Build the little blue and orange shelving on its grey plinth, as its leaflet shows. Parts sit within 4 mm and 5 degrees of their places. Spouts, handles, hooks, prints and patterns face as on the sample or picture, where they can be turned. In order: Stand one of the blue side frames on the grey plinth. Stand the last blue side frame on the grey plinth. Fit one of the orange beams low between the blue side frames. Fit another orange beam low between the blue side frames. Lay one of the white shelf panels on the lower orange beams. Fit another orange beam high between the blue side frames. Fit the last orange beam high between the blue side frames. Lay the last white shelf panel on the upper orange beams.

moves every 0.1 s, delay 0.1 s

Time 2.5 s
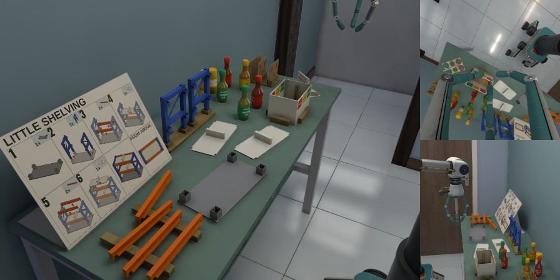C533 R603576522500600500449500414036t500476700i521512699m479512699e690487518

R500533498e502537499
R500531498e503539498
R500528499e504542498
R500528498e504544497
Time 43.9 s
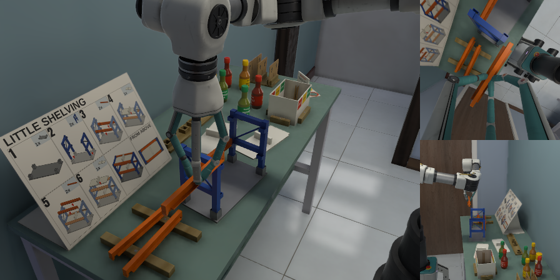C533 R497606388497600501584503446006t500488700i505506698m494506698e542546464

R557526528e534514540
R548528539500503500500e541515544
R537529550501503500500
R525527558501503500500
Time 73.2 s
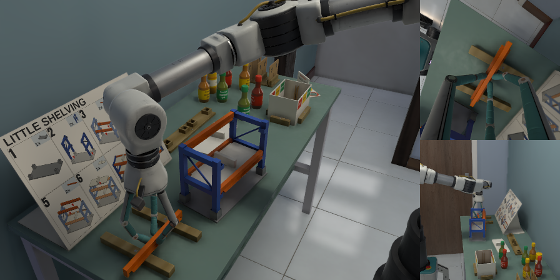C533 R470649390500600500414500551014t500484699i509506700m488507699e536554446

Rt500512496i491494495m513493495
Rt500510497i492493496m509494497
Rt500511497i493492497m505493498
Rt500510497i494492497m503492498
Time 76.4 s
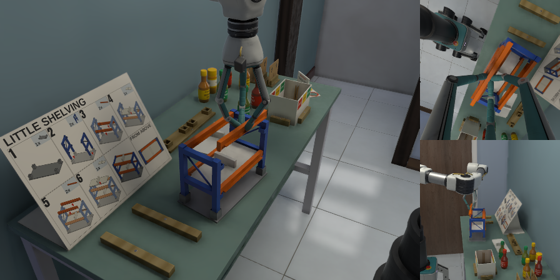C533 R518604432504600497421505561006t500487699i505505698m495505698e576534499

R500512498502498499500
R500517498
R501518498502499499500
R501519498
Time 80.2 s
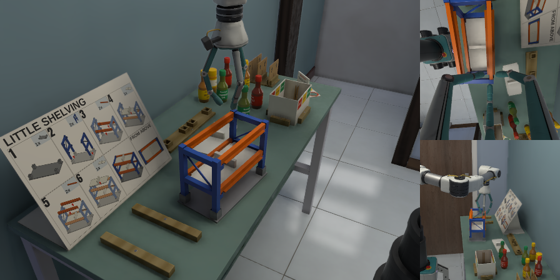C533 R512606464502600498467503595031t500478699i519511699m481511700e589534506

R490514552501523501500
R490515552501523501500
R490516551502523501500
R491520548502524501500
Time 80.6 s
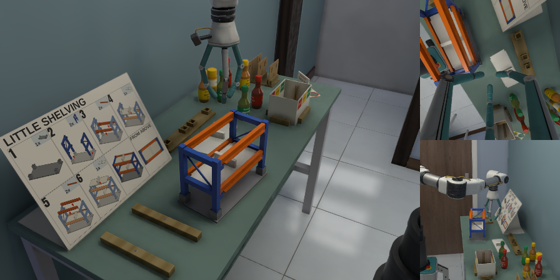C533 R509611482501600498495502600031t500478699i519511699m481511700e593535507

R492527544502524501500
R493539536501523500500
R494550529501522500500
R497557517501519500500
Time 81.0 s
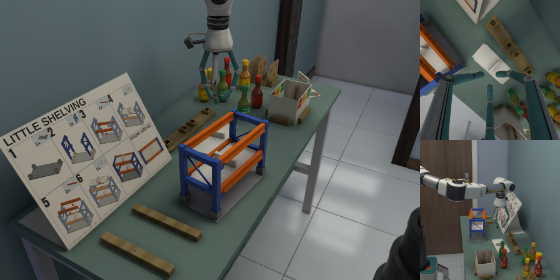C533 R506624498501600498525501597031t500478699i519511699m481511700e593540506

R499557508502516501500
R500548502502511501500
R500536499501508501500
R500520498
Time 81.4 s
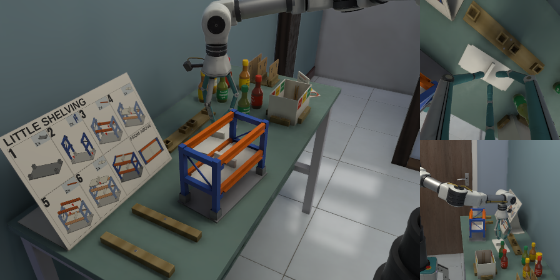C533 R505641500501600500540500592031t500478699i519511699m481511700e592548504

R500509498
R501501499
hold
hold
hold
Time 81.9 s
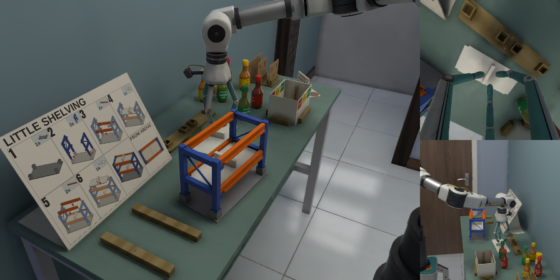C533 R505644500500600500542500591031t500478699i519511699m481511700e592549504

hold
hold
R500498499
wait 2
R500506498
R500514497t500503500i498499500m503498500
R500520497t500505500i496497500m505497500
R500518498t500505500
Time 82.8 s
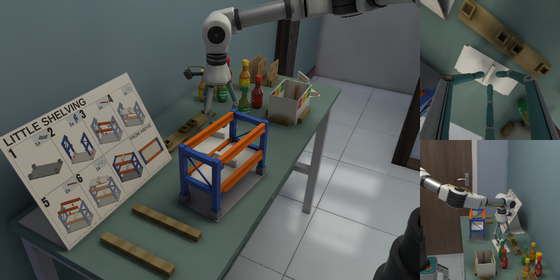C533 R505646500500600499542500591030t500479699i519511699m482510700e591550503

R501512499t500505500i496498500m505497500
Rt500505500i496498500m505497500
R500501499t500505500i496498500m505497500
Rt500499500i496498500m501499500
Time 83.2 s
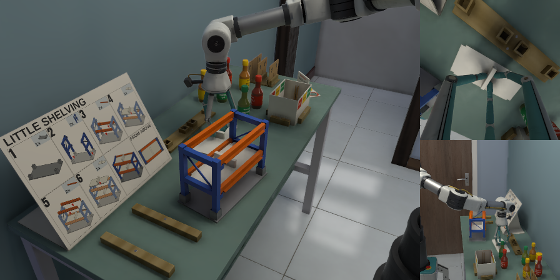C533 R505651500500600499542500591017t500485700i514508699m488507700e591552502

Rt500499500i496497500
Ri495497500
Rt500505498i496497498m506496497
Rt500511496i491494495m513493495
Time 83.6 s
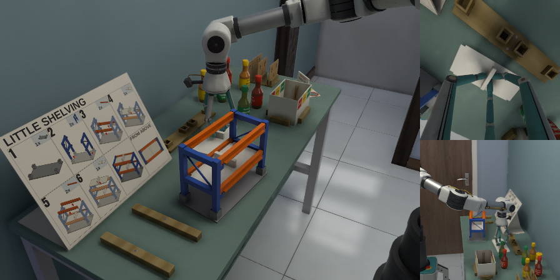C533 R505651500500600500542500591012t500485700i509506700m490506699e591552502

Rt500516495i485491493m518490493
Rt500515495m513490494
Ri488490494m510489495
Ri489490494
R500492499
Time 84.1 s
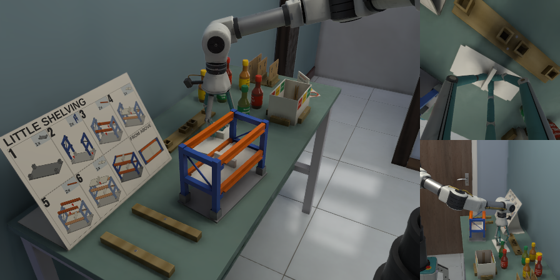C533 R505651500500600499542500591005t500487699i505505698m496505698e591552502

R500482499i490489495
R500467499500501500500
R500452499500502499500m509488495
R500440498
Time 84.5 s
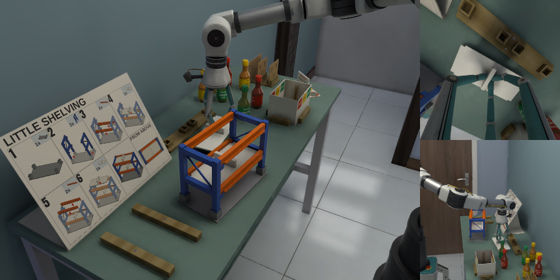C533 R505645500500600500542500591005t500487699i506505698m496505698e591550503

R500433498500503498500
R499431492500503498500
R497433484500504498500i491489495m509488495e493471503
R493441470500504497500
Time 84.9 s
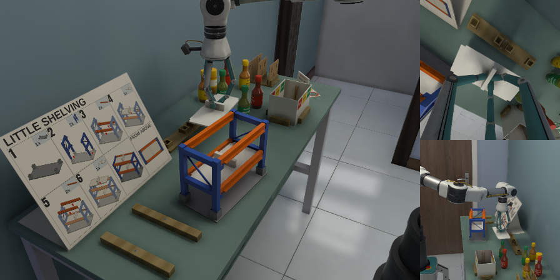C533 R504621498502600499546500589005t500487699i505505698m495505698e592539506

R489453456500505497500
R487467443499505497500i488492494m513491493
R489478436499505497500
R494483432499505497500
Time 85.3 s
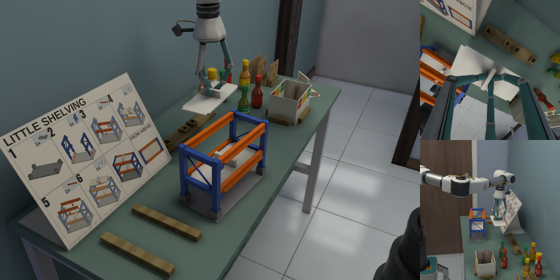C533 R501609484504600499550499587005t500487699i505505698m496505698e586534504

R501486431499505497500
R509487432499505497500i489491494m512490494
R517488434499505497500
R522488437499505497500
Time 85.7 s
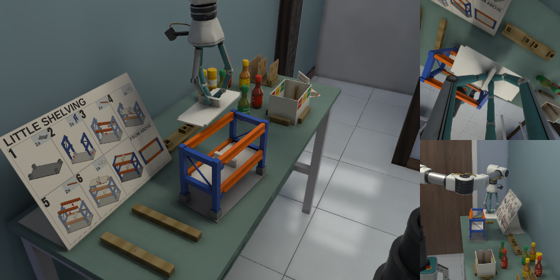C533 R502604459508600498556498583005t500487699i505505698m496505698e576534500

R524489443499505497500
R521493454499504498500
R516499468499503498500
R510503480499502499500
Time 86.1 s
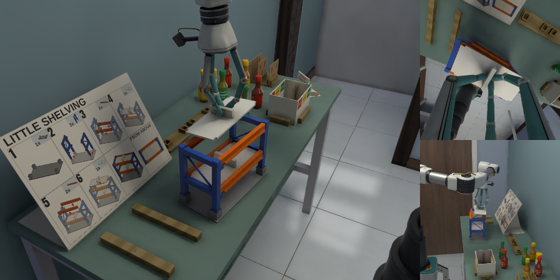C533 R509601443510599497559497580005t500487699i505505698m496505698e573534498

hold
Rm511489494
hold
R501498499
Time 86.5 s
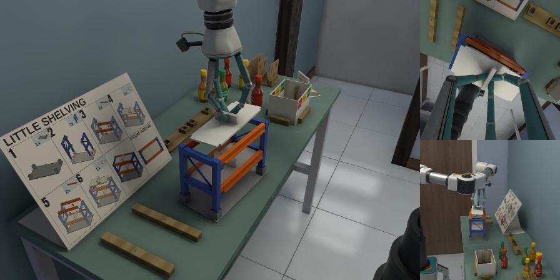C533 R511602440511599496560497580005t500487699i505505698m496505698e573535497

hold
R501499499
R500505499499501499500
R500512499498501498500
R499515499
R498514498
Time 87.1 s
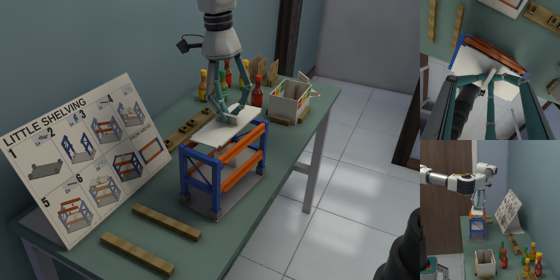C533 R511605440512599494561497579005t500487699i505505698m496505698e573537497

R498510498500501502500
R499507498501501505500
R501506498502500508500
R504506498502499510500
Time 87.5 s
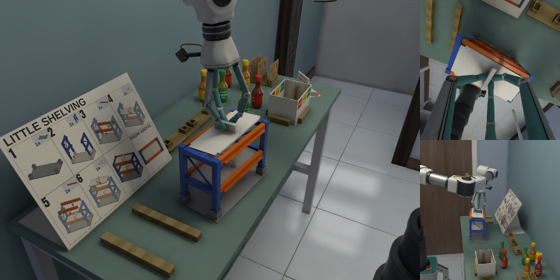C533 R510609440509599494562499579005t500487699i505505698m496505698e574539498

R505507497502500509500
R505507498501500506500
R503505498
hold
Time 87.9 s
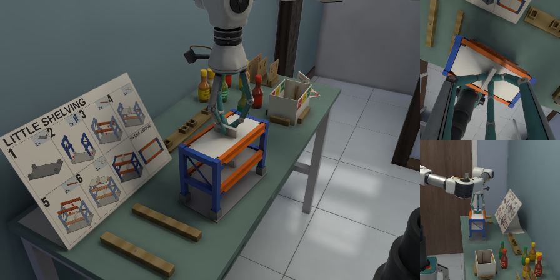C533 R510611440500600496561503579005t500487699i505505698m496505698e578540500

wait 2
Rt500507498i495495498m505494498
R500498499t500501500i500500501m500500501
Rt500499500i501500500m499500500
Rt500499500i501501500m499501500
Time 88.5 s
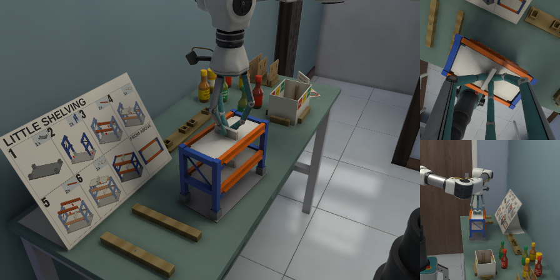C533 R511612440500600496561503579008t500486699i506506698m495506699e578540500

R501499499t500498499i502501499m498501499
Rt500498499i502501499m497501499
Rt500492500i510504500m489505500
Rt500493501i510504502m489504502
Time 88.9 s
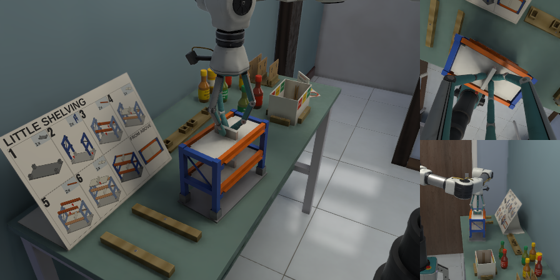C533 R511612440500600496561503579017t500481699i510508697m490508698e578540500

Rt500497501i508503502m491503502
R500495499i504501501
R500486499m498500500
R500474499501500500500t500496500i505502500m495502500e499485502
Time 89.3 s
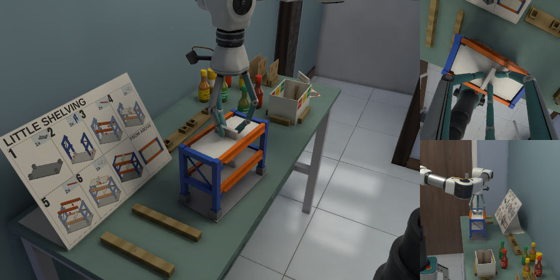C533 R511611440500600496561503579030t500478700i519511699m482511700e578540500

R500461498502500500500t500490500i509505500m491505500
R500455498503500500500t500486500i513508500m487507500
R501458497503500500500t500489500i510506500m490506500
R501469498t500494500
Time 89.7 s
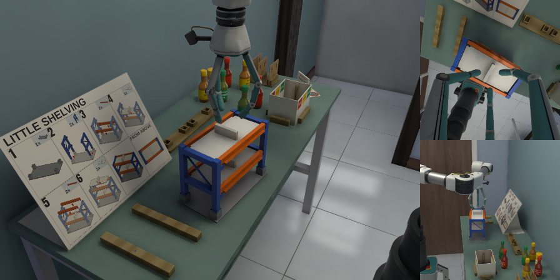C533 R511599440500600498561502579056t500465700i530517699m471517700e577534500

R500482498
hold
R500497499501500500500
hold
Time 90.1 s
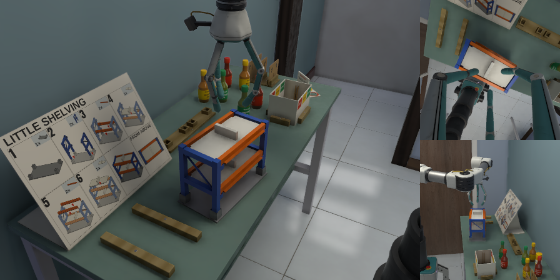C533 R511593440500600499561501579063t500462700i533519699m467519700e576530500

hold
hold
R500499498
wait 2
R500499498
